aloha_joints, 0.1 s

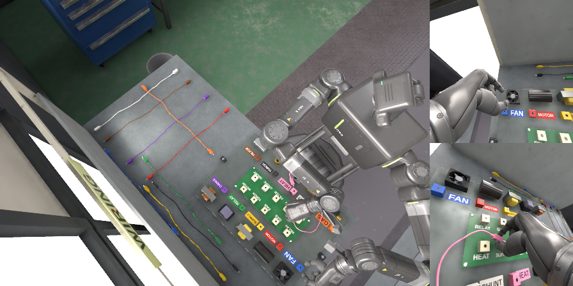R joints 99 -7 -93 93 56 -102 113, 451 135 57, 0 1 -100, 97 -25 0, 1, tips 15 36 124, 16 58 125, 7 45 63, -10 42 56, -22 42 51. L joints 98 64 -71 114 62 -84 90, 552 292 183, 21 -31 -93, -82 -57 0, 11, tips 15 -28 124, 15 -65 125, 6 -44 74, -10 -40 66, -22 -39 60. Torso joints 192. Base. Camera 748 26 1169, -17 -29 -94, -84 54 -1
[1.712, 1.111, -1.235, 1.985, 1.077, -1.470, 1.564, 0.12, 0.015, -0.028, 0.124, 0.015, -0.065, 0.125, 0.006, -0.044, 0.074, -0.010, -0.040, 0.066, -0.022, -0.039, 0.060, 1.734, -0.129, -1.615, 1.626, 0.983, -1.783, 1.965, 0.01, 0.015, 0.036, 0.124, 0.016, 0.058, 0.125, 0.007, 0.045, 0.063, -0.010, 0.042, 0.056, -0.022, 0.042, 0.051, 0.192, 0.000, 0.000, 0.000]

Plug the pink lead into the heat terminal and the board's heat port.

[1.715, 1.109, -1.233, 1.986, 1.078, -1.473, 1.564, 0.12, 0.015, -0.028, 0.125, 0.015, -0.066, 0.125, 0.006, -0.044, 0.075, -0.010, -0.040, 0.067, -0.021, -0.039, 0.059, 1.830, 0.000, -1.546, 1.807, 1.048, -1.727, 1.942, 0.00, 0.017, 0.050, 0.118, 0.019, 0.043, 0.119, 0.007, 0.045, 0.062, -0.011, 0.042, 0.056, -0.022, 0.042, 0.051, 0.192, 0.000, 0.000, 0.000]
